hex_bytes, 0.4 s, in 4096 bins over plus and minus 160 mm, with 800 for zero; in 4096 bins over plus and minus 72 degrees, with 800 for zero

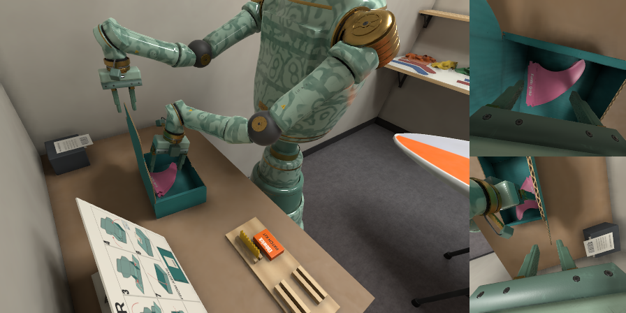R -319 398 718, 1 100 -4, -87 -1 -49, 34. L -196 588 651, -24 96 -13, 84 28 47, 90. Base. Camera 1422, 5 62 78, 100 -8 0

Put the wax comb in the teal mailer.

800800800800800800B087BC7D86B77867F78032D7800800800
